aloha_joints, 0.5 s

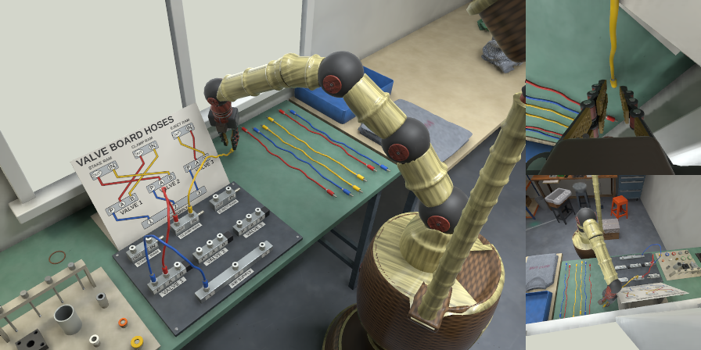R joints -2 39 5 75 -21 56 -97, 775 -54 68, 11 -30 -95, 93 36 0, 22. Torso joints 71. Base. Camera 23 892 1049, 39 -61 -69, -84 -54 -1
[-0.038, 0.685, 0.095, 1.309, -0.371, 0.974, -1.701, 0.17, 0.071, 0.000, 0.000, 0.000]

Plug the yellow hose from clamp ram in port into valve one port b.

[0.000, 0.707, 0.088, 1.290, -0.272, 0.971, -1.854, 0.17, 0.071, 0.000, 0.000, 0.000]
